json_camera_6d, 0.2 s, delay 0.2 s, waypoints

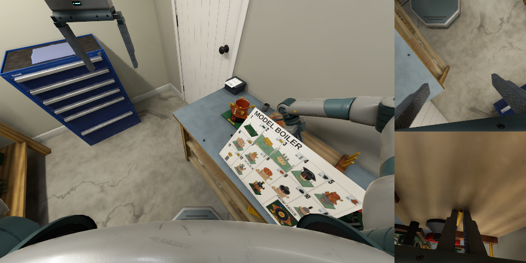R 569 97 719, 47 85 25, 75 -53 39, 13. L -278 -221 435, 0 59 80, -99 13 -10, 128. Base. Camera 662, 0 -59 -80
{"right": {"position": [0.569, 0.097, 0.719], "rotation": [-0.466, -0.008, 0.885, 0.752, -0.530, 0.391], "gripper": 0.013}, "left": {"position": [-0.278, -0.221, 0.435], "rotation": [0.161, 0.794, -0.587, -0.987, 0.129, -0.097], "gripper": 0.128}, "base": [0.000, 0.000, 0.000]}

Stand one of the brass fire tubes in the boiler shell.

{"right": {"position": [0.568, 0.096, 0.718], "rotation": [-0.461, -0.013, 0.887, 0.757, -0.527, 0.386], "gripper": 0.007}, "left": {"position": [-0.278, -0.221, 0.435], "rotation": [0.154, 0.792, -0.591, -0.988, 0.126, -0.089], "gripper": 0.128}, "base": [0.000, 0.000, 0.000]}
